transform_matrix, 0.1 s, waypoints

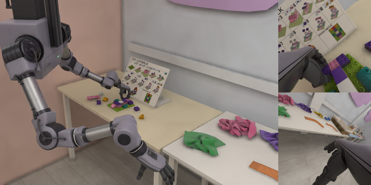R 593 -423 195, 0 0 -100, 100 0 0, 96, tips 15 -12 123, 26 105 124, 5 106 125, -16 106 122, -40 102 103. L 338 640 8, 1 0 -100, -73 -68 -1, 26, tips 15 -25 124, 22 -65 125, 5 -65 125, -12 -43 56, -28 -40 51. Base. Camera 602 -1241 910, -8 91 -41, 100 9 1
right matrix: 0.000 1.000 0.000 0.593 1.000 0.000 0.000 -0.423 0.000 0.000 -1.000 0.195; gripper: 0.096; thumb: 0.015 -0.012 0.123; index: 0.026 0.105 0.124; middle: 0.005 0.106 0.125; ring: -0.016 0.106 0.122; little: -0.040 0.102 0.103
left matrix: 0.685 -0.728 0.013 0.338 -0.729 -0.685 0.004 0.640 0.006 -0.012 -1.000 0.008; gripper: 0.026; thumb: 0.015 -0.025 0.124; index: 0.022 -0.065 0.125; middle: 0.005 -0.065 0.125; ring: -0.012 -0.043 0.056; little: -0.028 -0.040 0.051
base: 0.000 0.000 0.000

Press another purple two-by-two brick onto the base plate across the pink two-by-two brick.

right matrix: 0.000 1.000 0.000 0.592 1.000 0.000 -0.001 -0.425 -0.001 0.000 -1.000 0.196
left matrix: 0.698 -0.716 0.003 0.336 -0.716 -0.698 0.009 0.638 -0.004 -0.009 -1.000 0.004; gripper: 0.012; thumb: 0.015 -0.029 0.123; index: 0.022 -0.063 0.125; middle: 0.005 -0.062 0.124; little: -0.027 -0.040 0.051
